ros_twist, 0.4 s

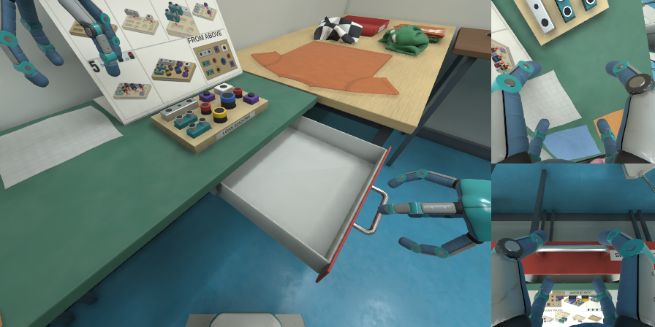R 322 -267 750, 41 49 -77, -19 87 46, 82, tips 0 -49 123, 47 0 124, 0 47 124, -47 0 124. L 451 236 945, 0 -1 -100, -38 -93 1, 101, tips 0 58 123, 57 0 123, 0 -57 123, -57 0 123. Base. Head 0 46. Camera 157 0 1038, 70 0 -72, 0 -100 0

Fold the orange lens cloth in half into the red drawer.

right_twist: {linear: {x: 0.019, y: 0.009, z: 0.144}, angular: {x: -0.33, y: 0.10, z: 0.21}}
right_gripper: {position: 0.088}
right_thumb: {thumb_x: 0.000, thumb_y: 0.000, thumb_z: 0.000}
right_index: {index_x: 0.000, index_y: 0.000, index_z: 0.000}
right_middle: {middle_x: 0.000, middle_y: 0.000, middle_z: 0.000}
right_ring: {ring_x: 0.000, ring_y: 0.000, ring_z: 0.000}
left_twist: {linear: {x: -0.027, y: 0.018, z: -0.022}, angular: {x: 0.00, y: 0.00, z: -0.67}}
left_gripper: {position: 0.086}
left_thumb: {thumb_x: 0.000, thumb_y: -0.008, thumb_z: 0.002}
left_index: {index_x: -0.028, index_y: 0.000, index_z: -0.001}
left_middle: {middle_x: 0.000, middle_y: 0.028, middle_z: -0.001}
left_ring: {ring_x: 0.028, ring_y: 0.000, ring_z: -0.001}
cmd_vel: {linear: {x: 0.000, y: 0.000}, angular: {z: 0.000}}
head: {pan: 0.00, tilt: 0.00}
